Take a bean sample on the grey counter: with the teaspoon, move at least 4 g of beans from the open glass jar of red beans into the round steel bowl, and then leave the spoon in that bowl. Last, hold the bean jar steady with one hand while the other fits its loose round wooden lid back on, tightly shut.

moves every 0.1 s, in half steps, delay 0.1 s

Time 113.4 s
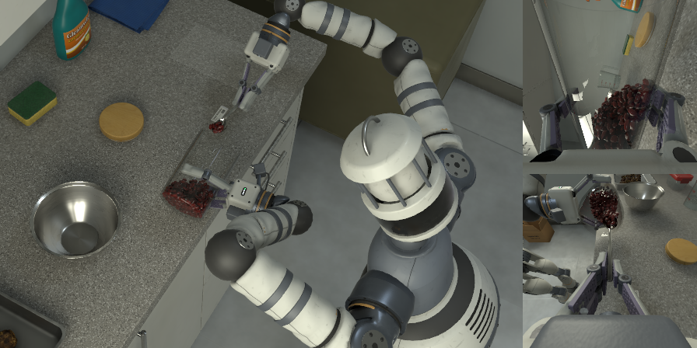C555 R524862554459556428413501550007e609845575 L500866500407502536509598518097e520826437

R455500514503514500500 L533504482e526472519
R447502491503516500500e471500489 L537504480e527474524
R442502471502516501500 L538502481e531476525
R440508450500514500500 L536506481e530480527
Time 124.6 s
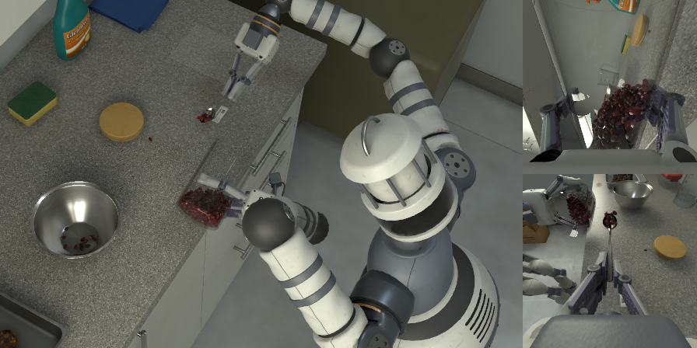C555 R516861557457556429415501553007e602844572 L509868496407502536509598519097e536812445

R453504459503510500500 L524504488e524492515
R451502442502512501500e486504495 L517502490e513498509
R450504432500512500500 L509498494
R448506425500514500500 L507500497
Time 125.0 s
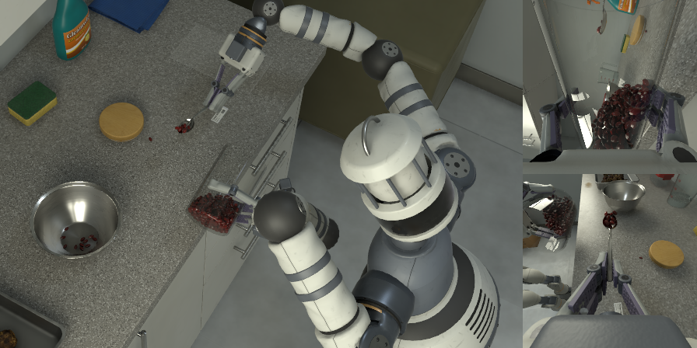C555 R506863546452557434419500559007e599845570 L513868494407502536509598519097e539811448

R446506421500514500500
R444504417500514500500
R443504415500514500500
R442506413502516501500
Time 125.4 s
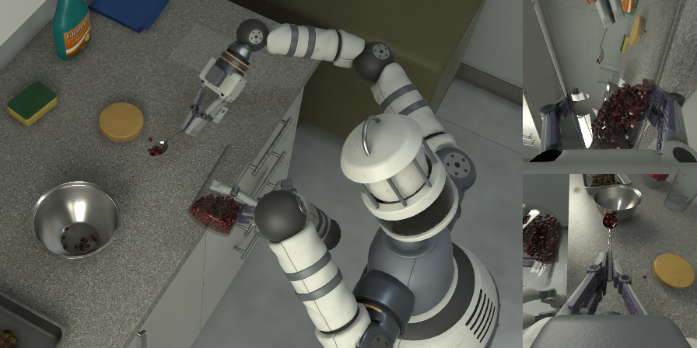C555 R495864530446558439425501566007e592842566 L513869494407502535509598519097e539811448

R443506415500516503500
R445506416500514500500
R445504419502514501500
R446504421504512501500
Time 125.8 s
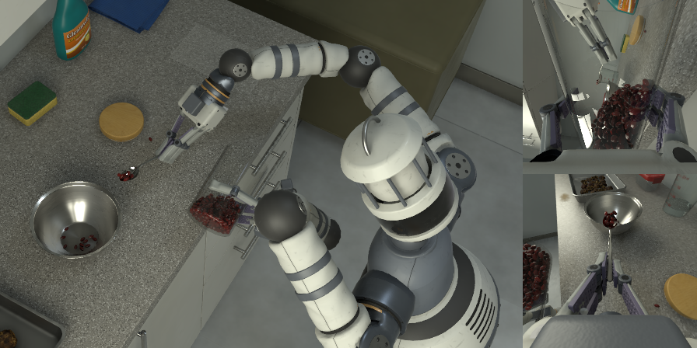C555 R483865513441559445432500574007e583838558 L513869494407502535509598518097e539811448

R450500432510510500500
R455498443517508497500
R459494451524506498500
R462494460530502497500
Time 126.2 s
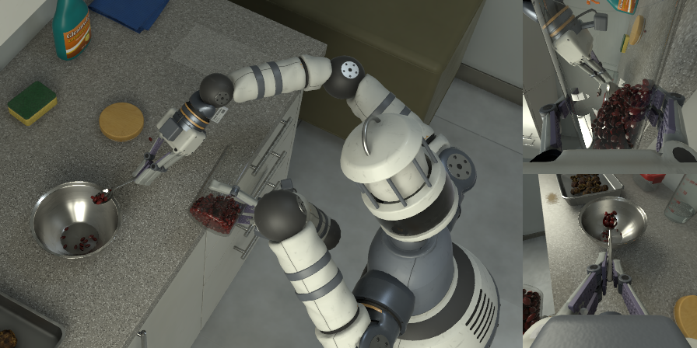C555 R473865501439566455436493577007e573833544 L513869494407502535509598519097e539811448

R469492471536500499500
R475490477540496499500
R478490482544494504500
R481492486544490507500
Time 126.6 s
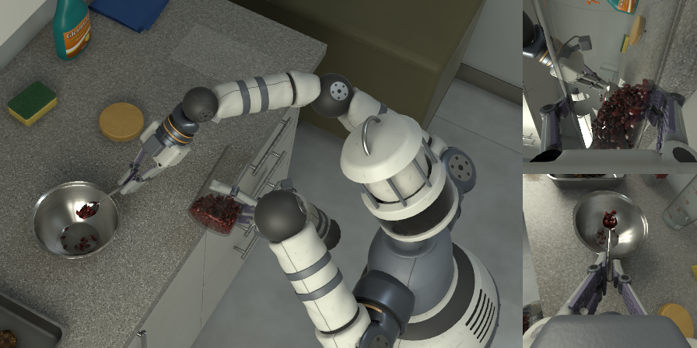C555 R467864495441576473434473570007e567829527 L513869494407502535509598519097e539811448

R486494492546486511500 L500498500
R489496495548484515500
R494496495549482521500
R496498495549480521500
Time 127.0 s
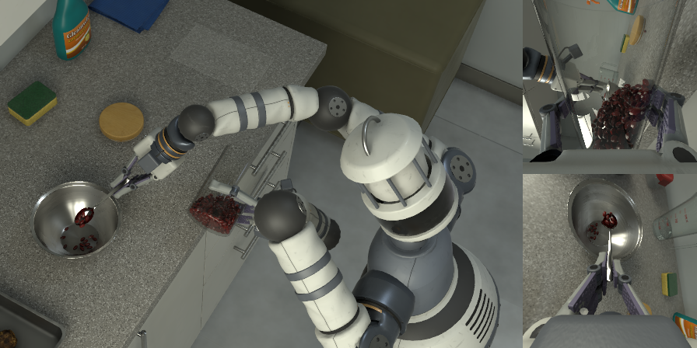C555 R465863494435575492432446549007e566825520 L513869494407502536509598519097e539811448

R497498498546482518500
R498500496540484516500
R498498496532486513500
R500498497525488510500
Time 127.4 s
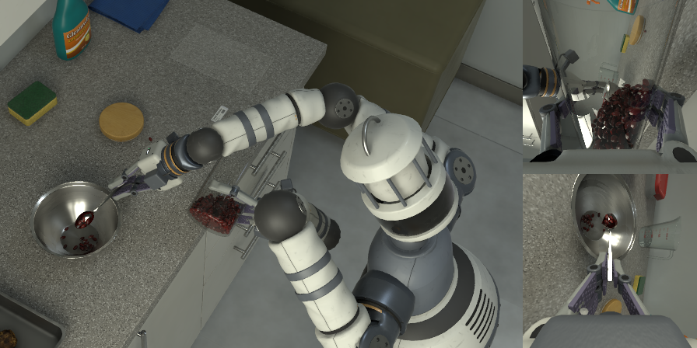C555 R464863493426567505435427522007e568820518 L513869494407502536509598519097e539811448

R501500498515494506500
R501500498508498503500
hold
hold
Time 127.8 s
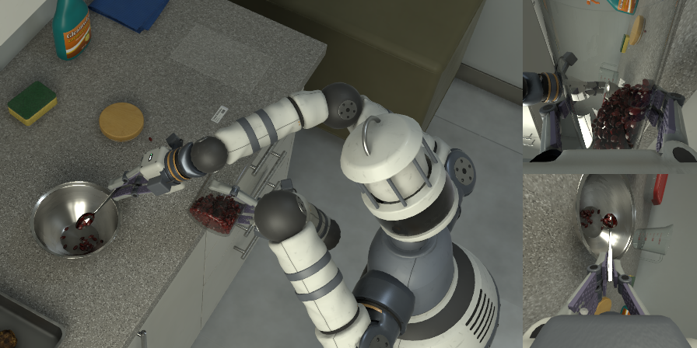C555 R464863493424564508437424514007e569819516 L513869494407502536509598518097e539811448

hold
hold
hold
hold
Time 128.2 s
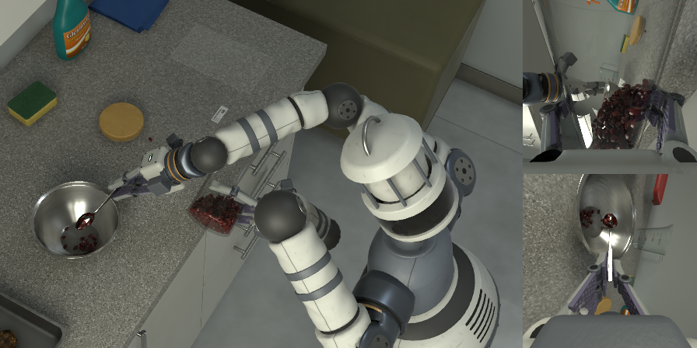C555 R464863493424565508437424514007e569819516 L513869494407502536509598519097e539811448

R502500501507496497500
R500502503516492494500
R500504503527488490500
R502506501535486489500
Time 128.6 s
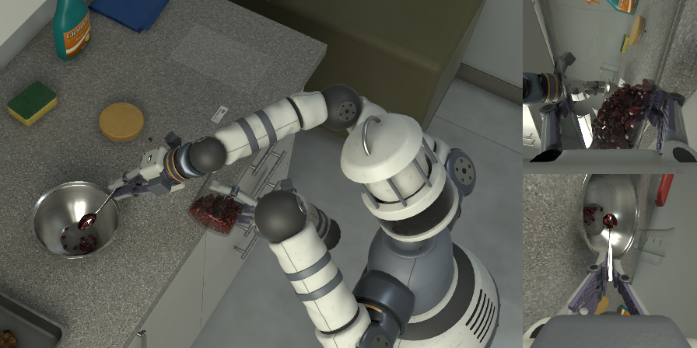C555 R464863494426567511433426503007e568820515 L513869494407502535509598518097e539811448

R503508500539484486500
R503510500539484486500
R500508500533486489500
R500506500523490492521
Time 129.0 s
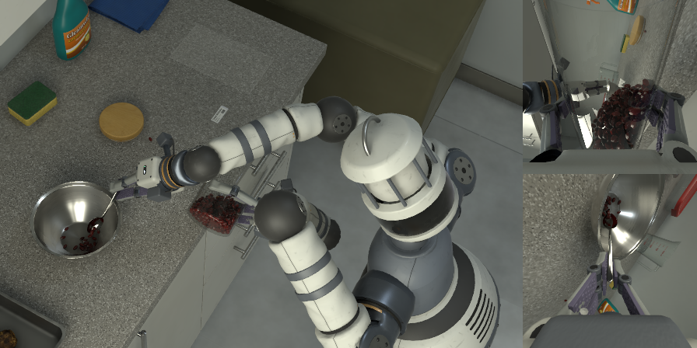C555 R464865494431569521428435476007e566823509 L513869494407502535509598519097e539811448

R501504498
R501500498504500498500
hold
hold
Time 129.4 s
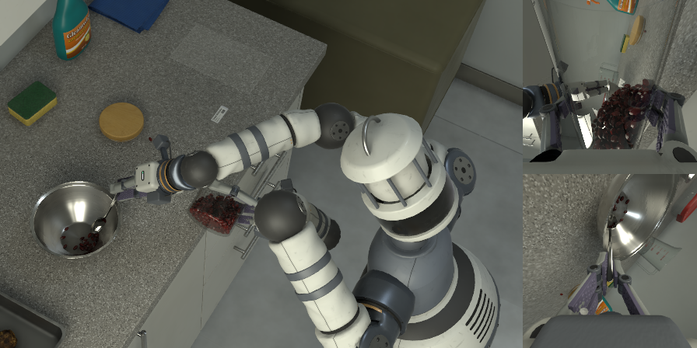C555 R465866494432570524427439471010e565824507 L513869494407502536509598518097e539811448

R500500500
hold
hold
R500498500
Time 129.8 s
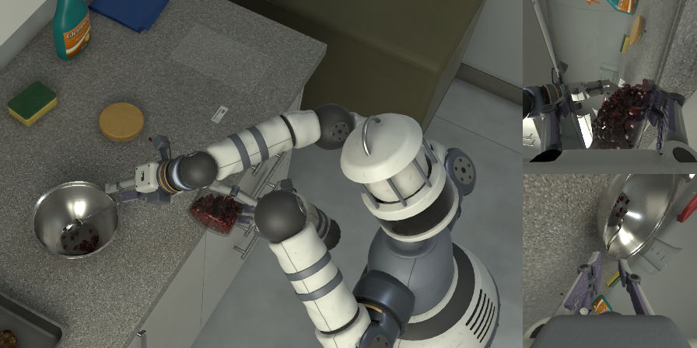C555 R464866494432570524427438471028e565824507 L513869494407502536509598518097e539811448

R507488497
R514476495502498501500
R522462494502500501500
R525456496497502500514
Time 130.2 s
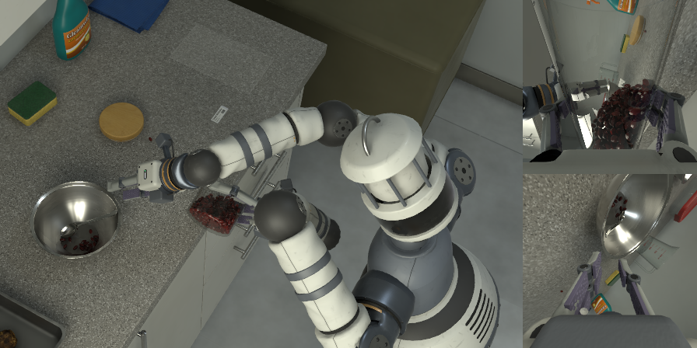C555 R467861493432569524427438471028e567820508 L513869494407502536509598519097e539811448

R521458508489510502500
R514470522478518504537
R504484540466528505500
R497496552460536508540
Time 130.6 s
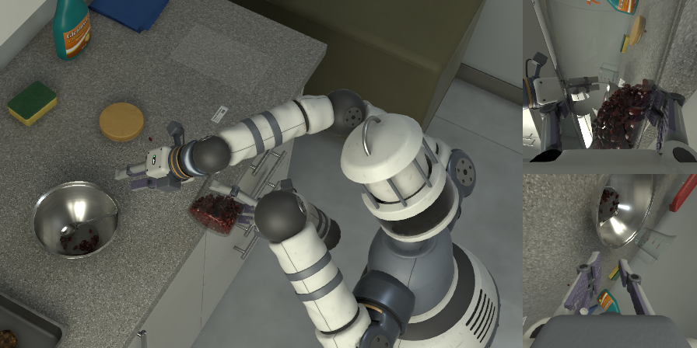C555 R470855497433571522426433489046e570816512 L513869494407502536509598518097e539811448

R495500558456540510540
R495500558456540510540
R495500558456538510527
R495502558456538510517
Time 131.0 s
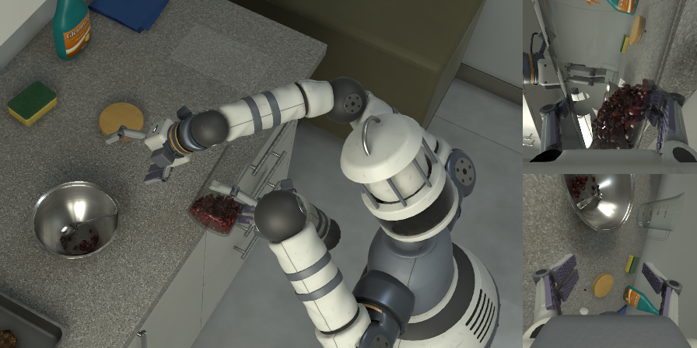C555 R469855509433572518434431531111e571817520 L513868494407502536509598518097e539811448

R496510561456538510500 L499498502503500500500
R494518563456538510500 L498498503508500496500
R495528565456538510500 L491498509518502488500
R494536570456540510500 L482498514528504481500
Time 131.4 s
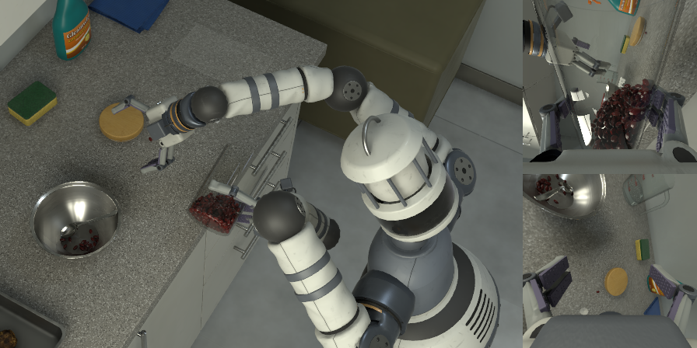C555 R468858522432572513453444568120e573820529 L512868495407503536513596525097e538811447

R494540570456538510500e507504527 L477500518536506477500
R492542569454538509500e508490503 L478500521542506473500
R494536570456538510500e503488492 L478498521544506473500
R496534571457538511500e498498499 L476498522545506471500
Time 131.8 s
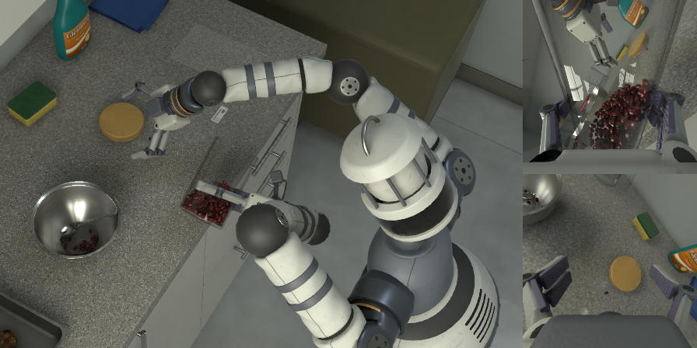C555 R466867536430571509479468592120e574820532 L507869499410509542531581550097e530814440

R494536570459538510500e494514508 L476498522545506471500
R494536567460536508500e490522510 L476500522543506472500
R495526551468528507500e494518508 L472498525543506474500
R498516533479520505500 L470500528543506474500
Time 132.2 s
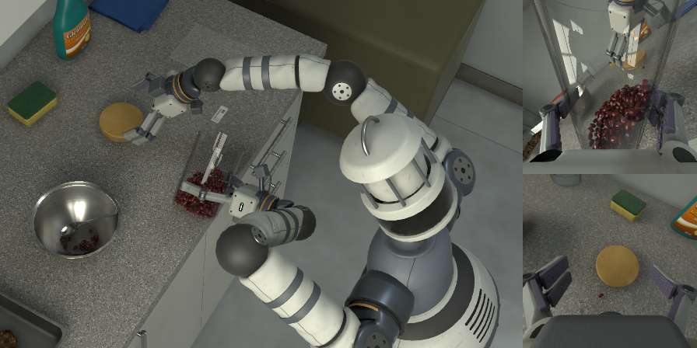C555 R465874550428569507504495600120e573823534 L502869504414513549547553570097e522819432

R498510516489510502500 L468504531542506473500
L464506533542506473500
L461508536540506475500
L463506535539506476500e477538484
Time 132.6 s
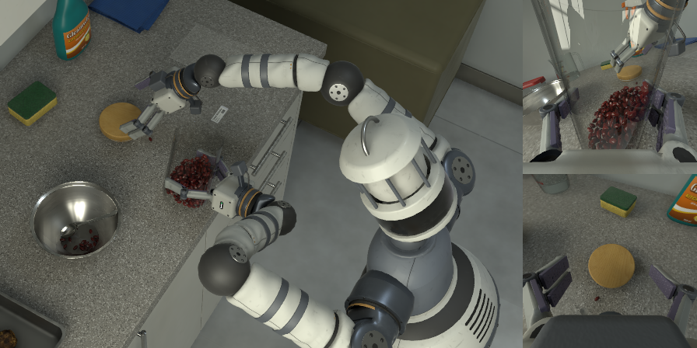C555 R465875552427568506509500600120e572824535 L494871511418514556557520580097e515828428

L472504529531506481500e484532488
L480502520522504486500e489524492
L490502510510504493500e495512496
L498500503504502498500
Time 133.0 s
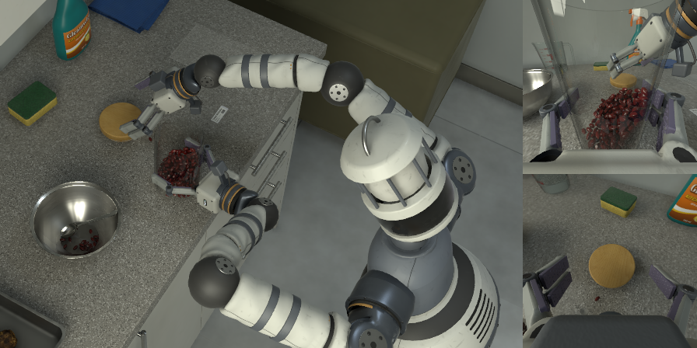C555 R465875552427568506509500600120e572824535 L489872515421512560560501580097e512833426

hold
hold
hold
hold
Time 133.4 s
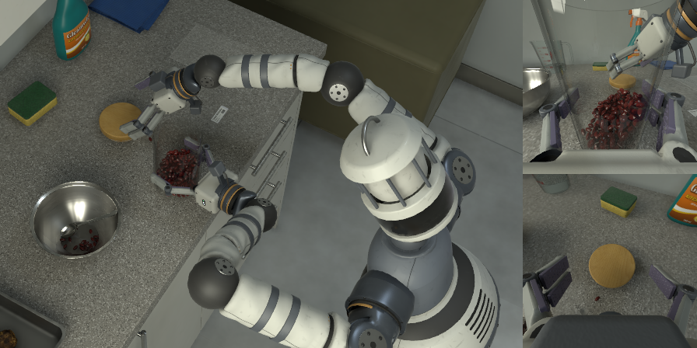C555 R465875552427568507509500600120e572824535 L489872515421512560561500580097e512833426

hold
hold
hold
hold
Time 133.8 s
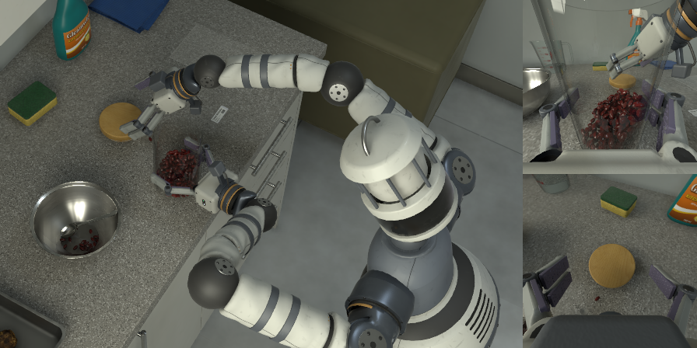C555 R465875552427568507509500600120e572824535 L489872515421512560561500580097e512833426

hold
hold
hold
hold
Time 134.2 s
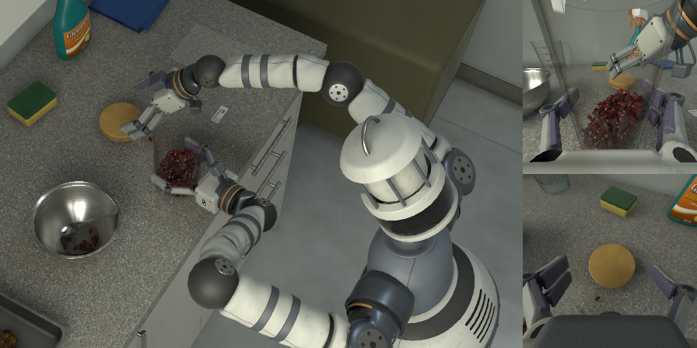C555 R465875552427568507509500600120e572824535 L489872515421512560561500580097e512833426

hold
R494508501
R488518503500496503500
R479530505500492503500
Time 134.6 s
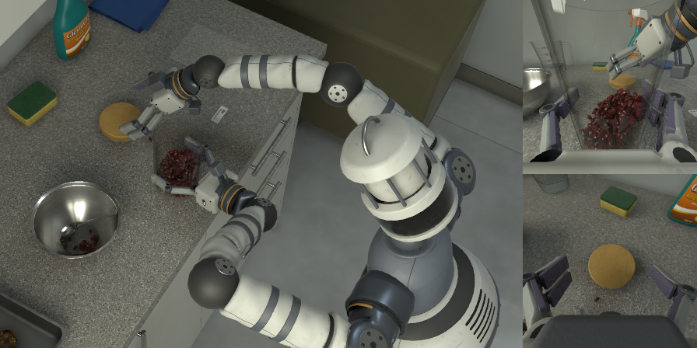C555 R464877552427568506508500600120e571827536 L489872515421512560561500580097e512833426

R473534507500492503500e481562516
R474536506500494503500e479566512
R478532506e482556504
R486520502
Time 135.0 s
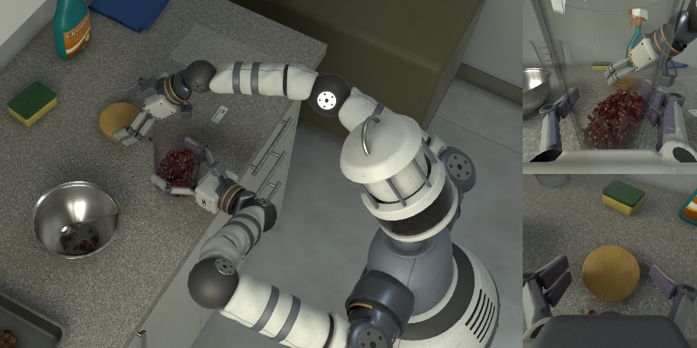C555 R458884554426567503503500600120e567839537 L489871515421512560561500580097e512832426

R493518500
R494502501
hold
hold
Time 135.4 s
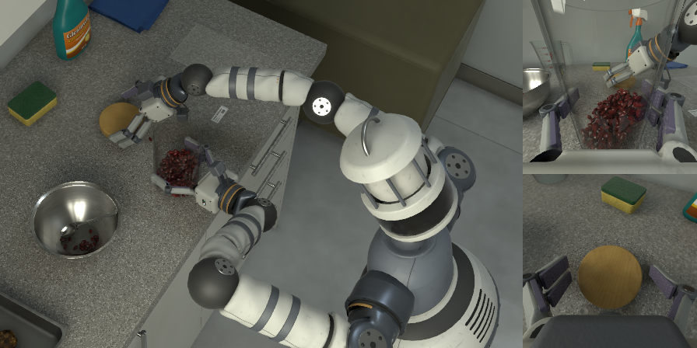C555 R457886554426567503504500600120e566842537 L489872515421512560561500580097e512833426

hold
hold
R500500500500498500466
hold
hold
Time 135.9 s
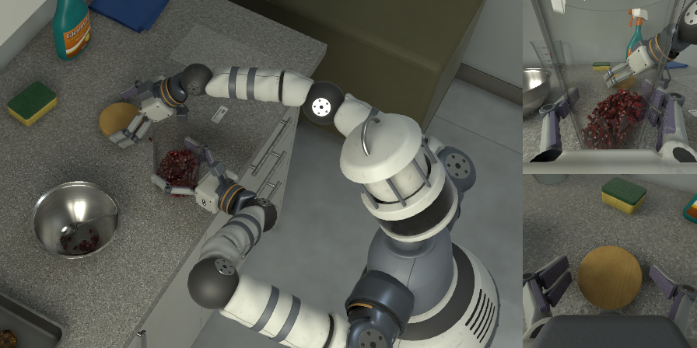C555 R457886554426567502503500600120e566843537 L489872515421512560561500580097e512833426

hold
hold
R501500498
R501498498
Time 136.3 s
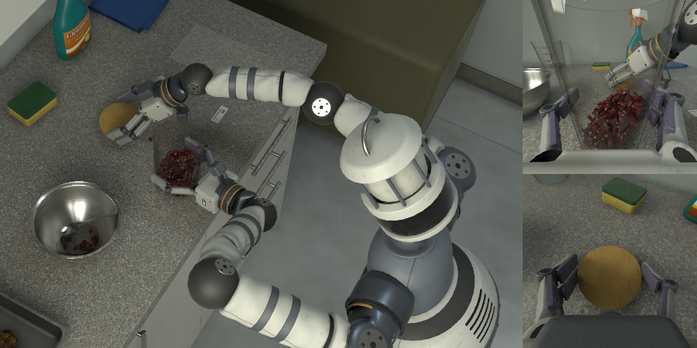C555 R457886554426567502503500600098e566842537 L489872515421512560561500580097e512833426

R504488498
R510470497
R518444496
R524422495500498500500
